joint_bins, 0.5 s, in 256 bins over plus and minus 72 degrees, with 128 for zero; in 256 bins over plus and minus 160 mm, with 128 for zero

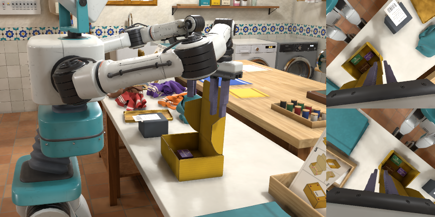R joints 106 33 -91 88 -76 98 28, 488 -155 237, -1 0 -100, -47 88 1, 24. L joints 99 23 -82 82 -83 103 26, 498 99 236, -1 0 -100, 57 82 0, 24. Torso joints 352. Base. Camera 0 -1149 578, 28 91 -29, 96 -29 1

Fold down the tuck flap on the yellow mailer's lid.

130 135 140 136 126 132 58 0 127 143 135 156 122 120 63 0 128 128 128 128
